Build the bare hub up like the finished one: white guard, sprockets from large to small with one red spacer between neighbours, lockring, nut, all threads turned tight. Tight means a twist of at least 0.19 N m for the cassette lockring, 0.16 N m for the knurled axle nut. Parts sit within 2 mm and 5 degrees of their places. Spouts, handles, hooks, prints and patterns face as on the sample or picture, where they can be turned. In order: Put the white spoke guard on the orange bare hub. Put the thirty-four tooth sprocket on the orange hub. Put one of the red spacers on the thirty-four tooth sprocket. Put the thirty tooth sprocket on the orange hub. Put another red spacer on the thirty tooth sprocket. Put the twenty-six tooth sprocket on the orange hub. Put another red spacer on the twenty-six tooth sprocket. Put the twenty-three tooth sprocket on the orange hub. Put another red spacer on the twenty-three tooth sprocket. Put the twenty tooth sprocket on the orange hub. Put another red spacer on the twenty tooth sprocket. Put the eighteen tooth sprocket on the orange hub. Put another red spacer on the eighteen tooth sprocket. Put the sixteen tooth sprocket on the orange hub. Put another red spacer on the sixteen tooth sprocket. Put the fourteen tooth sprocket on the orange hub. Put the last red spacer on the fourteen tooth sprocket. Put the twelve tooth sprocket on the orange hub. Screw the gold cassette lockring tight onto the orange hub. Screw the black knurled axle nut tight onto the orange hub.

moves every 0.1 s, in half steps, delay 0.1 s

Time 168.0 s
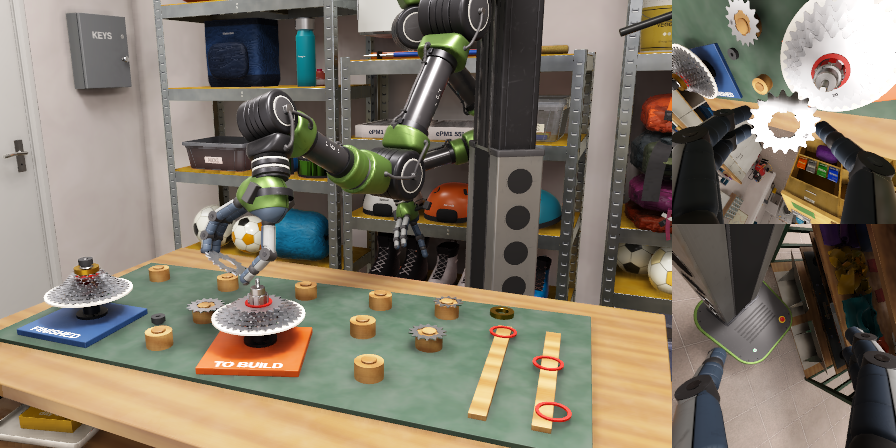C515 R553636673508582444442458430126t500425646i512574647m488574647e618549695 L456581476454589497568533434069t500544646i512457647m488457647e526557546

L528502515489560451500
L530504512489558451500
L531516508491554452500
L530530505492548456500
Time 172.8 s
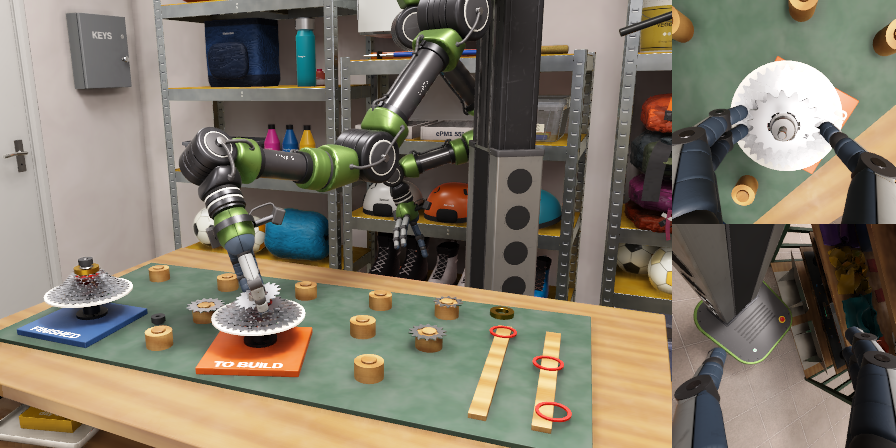C515 R553636673508582444442458430126t500425646i512574647m488574647e618549695 L465595478524596516531508405079t500548646i512453647m488452647e512547541

hold
hold
Lt500496500i500503500m500504500
Lt500495500i500505500m500505500
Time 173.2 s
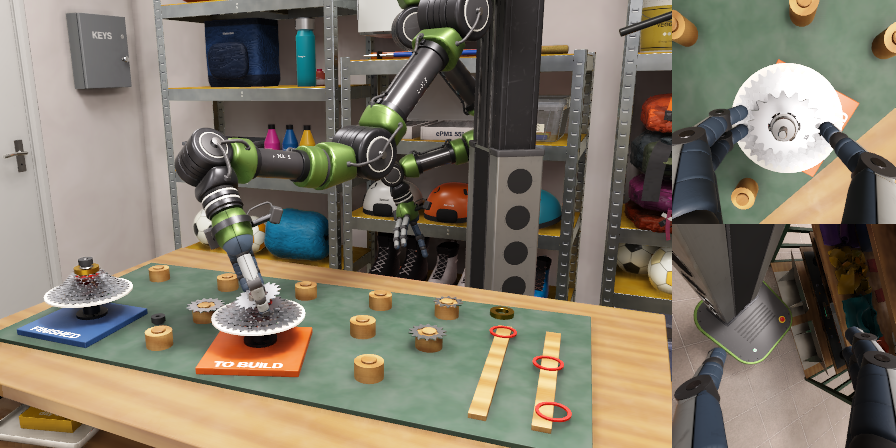C515 R553636673508582444442458430126t500425646i512574647m488574647e618549695 L465595478525595516531508405078t500548646i512453647m488453647e512546541

Lt500496500i500502500m500503500
Li500502500m500502500
Lt500501500i500505500m500505500
hold
Li500500499m500500499
Lt500496500i500501500m500501500
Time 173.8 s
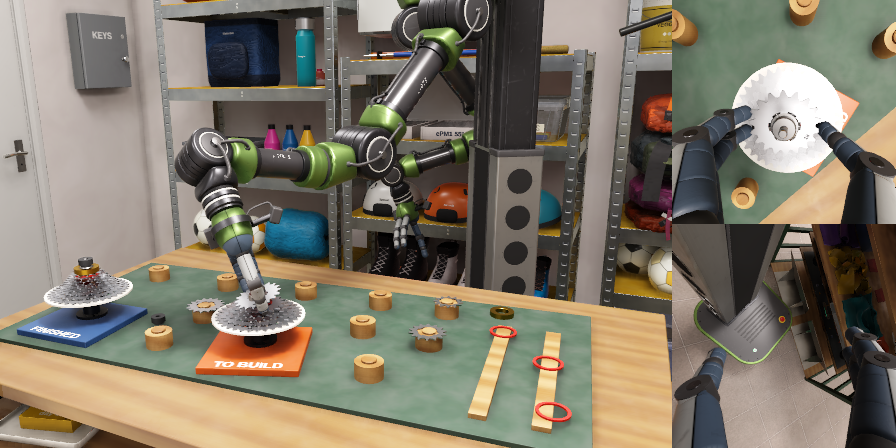C515 R553636673508582444442458430126t500425646i512574647m488574647e618549695 L465595478525595516531508405072t500546646i512458647m488458647e512546541

Lt500492500i500502500m500502500
Li500503500m500503500
Li500504500m500505500
Li500505500
hold
